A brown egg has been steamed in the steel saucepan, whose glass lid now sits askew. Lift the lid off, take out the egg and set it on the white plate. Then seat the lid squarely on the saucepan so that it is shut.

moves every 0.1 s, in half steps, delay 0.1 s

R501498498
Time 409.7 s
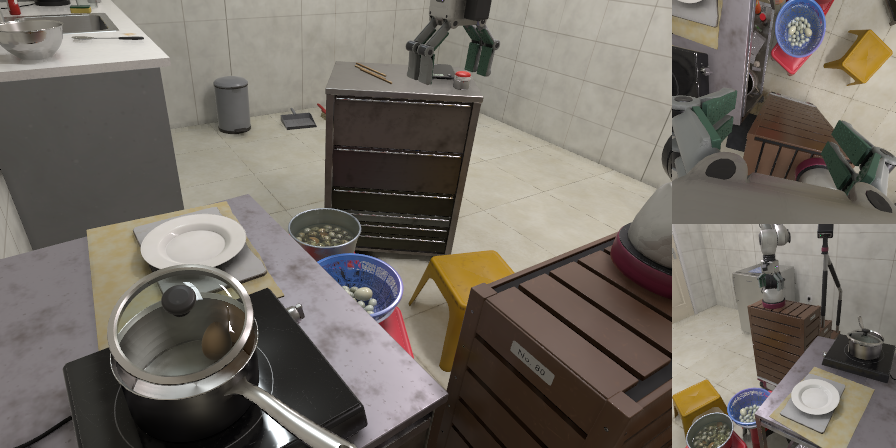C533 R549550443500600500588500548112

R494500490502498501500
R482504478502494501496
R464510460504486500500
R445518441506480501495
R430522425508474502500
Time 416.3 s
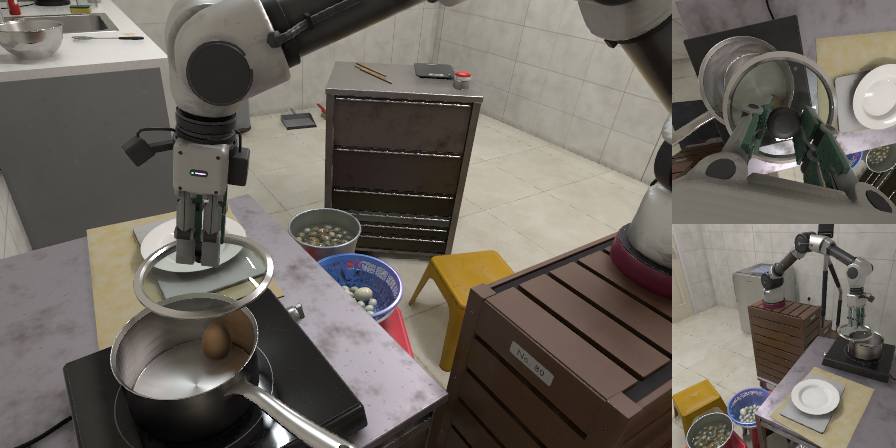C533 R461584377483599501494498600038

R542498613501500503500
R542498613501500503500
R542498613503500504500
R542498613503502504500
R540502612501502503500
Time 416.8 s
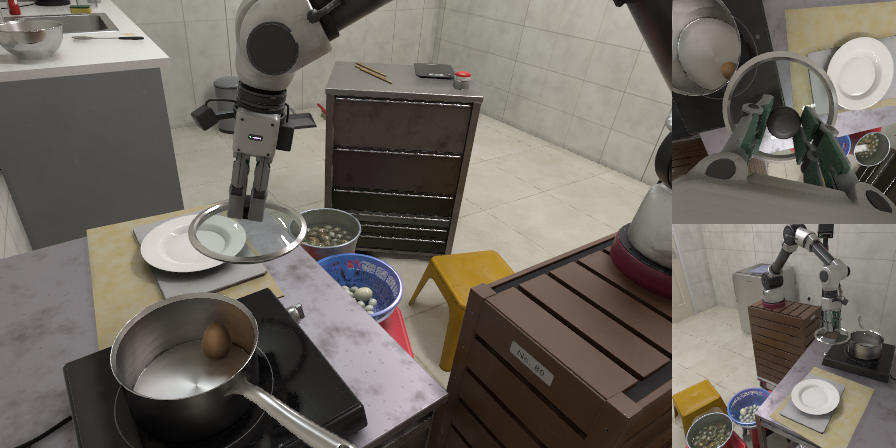C533 R471585406480598501493497600038

R539510609501500503500
R537530604501500503500
R535552591
R527580567502502501500
R517598542
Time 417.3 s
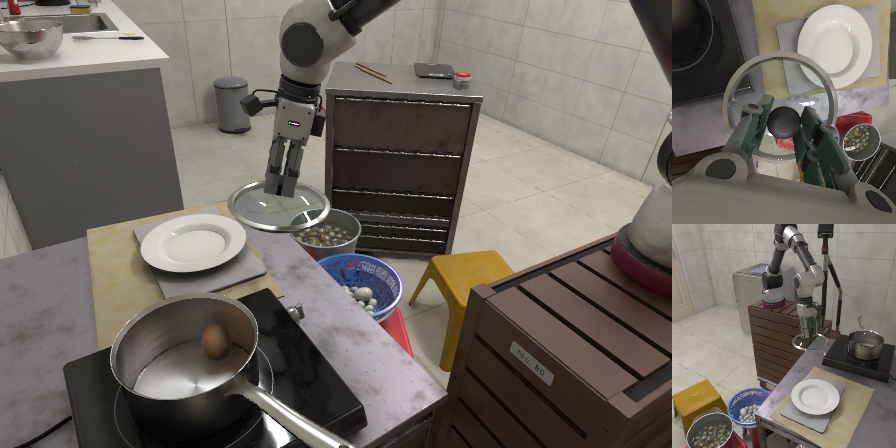C533 R480592430478598501494497600038

R510610521502500501500
R505610507
R504602500
R504588497
R504566497
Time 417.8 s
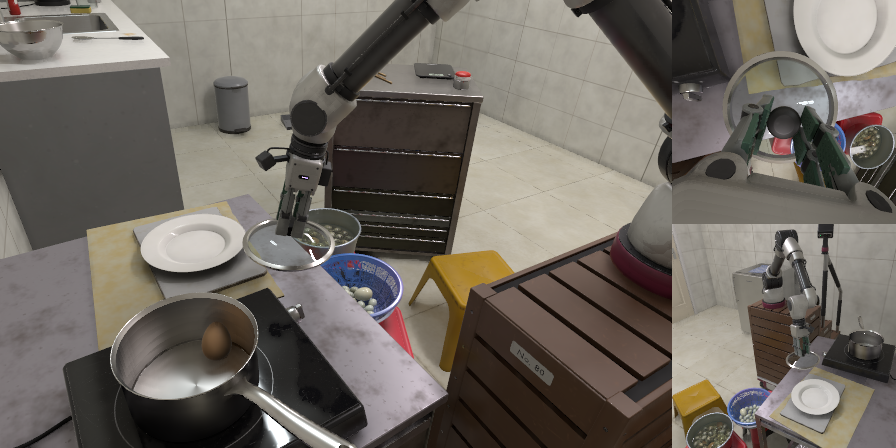C533 R482619436478598502494497600038

R502546496
R502526496
R504518497500500500532
R503508499
hold
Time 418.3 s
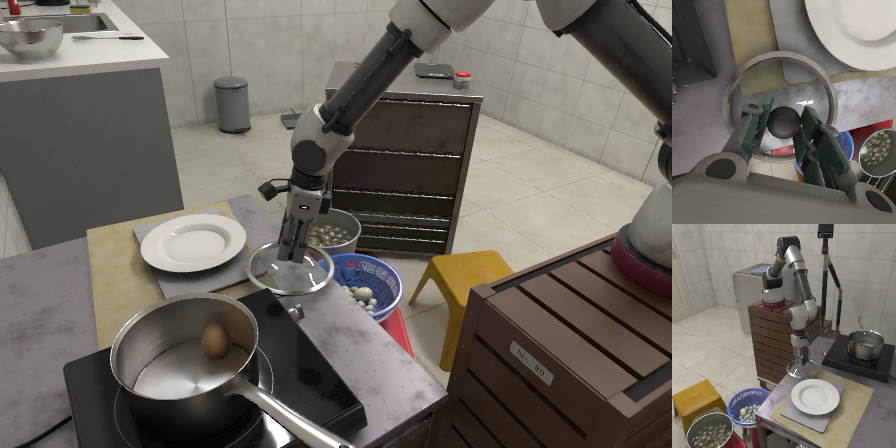C533 R482632436478597502494497600038

hold
hold
hold
hold
hold
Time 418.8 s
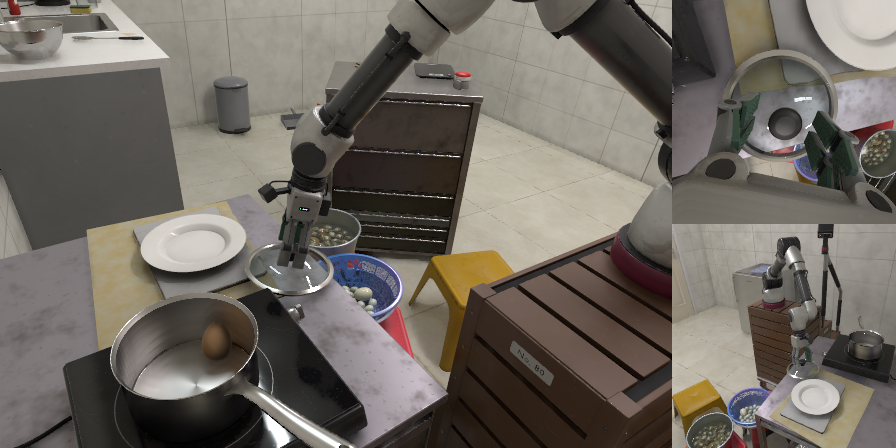C533 R482632436478597502494497600070

hold
R505482498
R508464497
R512438490500496500500
R509422478501490498497
R496424455504478497500
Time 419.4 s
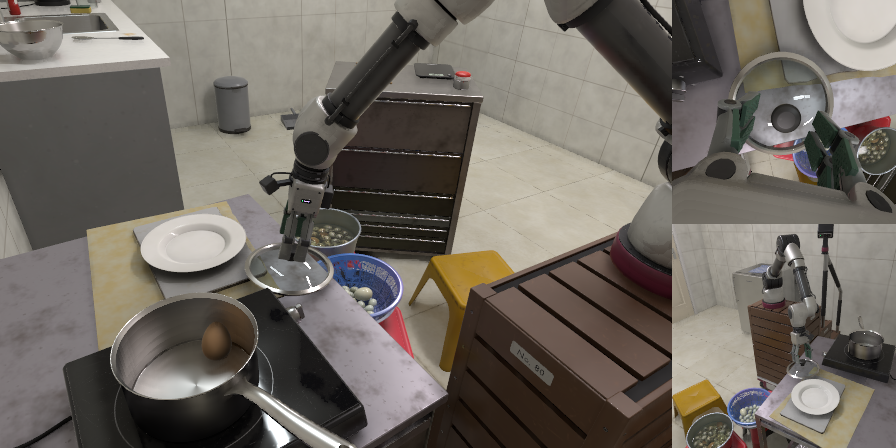C533 R483626435478598502493497600070

R484438434503468495496
R478450424504462493500
R476452423504462493500
R475454425503462495500
R473454424503462495497
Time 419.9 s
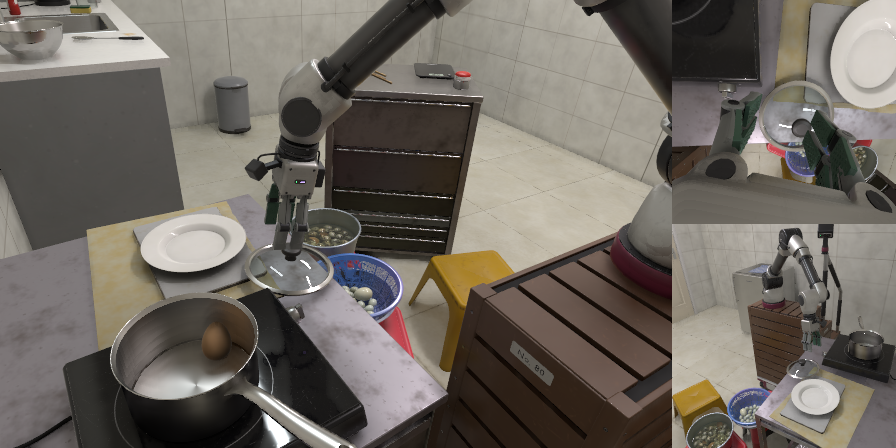C533 R479611420482598500467494594066

R476454423503462495500
R476456423504462493500
R475458425504462493500
R474462422503464495496
R475468420501464494500
